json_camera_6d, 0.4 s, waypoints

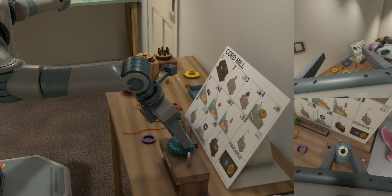R 95 113 1085, 47 66 59, 45 40 -80, 46. L -236 -579 1696, 82 31 -48, -56 28 -78, 128. Base. Camera 727, -2 -89 -46
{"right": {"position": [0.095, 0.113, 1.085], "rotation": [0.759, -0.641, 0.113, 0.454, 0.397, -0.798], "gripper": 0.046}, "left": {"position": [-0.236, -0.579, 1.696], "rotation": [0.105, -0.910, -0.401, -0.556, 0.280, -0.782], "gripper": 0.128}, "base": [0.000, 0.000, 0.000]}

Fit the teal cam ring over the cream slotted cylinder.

{"right": {"position": [0.094, 0.126, 1.092], "rotation": [0.758, -0.642, 0.111, 0.454, 0.397, -0.798], "gripper": 0.038}, "left": {"position": [-0.236, -0.579, 1.696], "rotation": [0.103, -0.911, -0.400, -0.557, 0.280, -0.782], "gripper": 0.128}, "base": [0.000, 0.000, 0.000]}
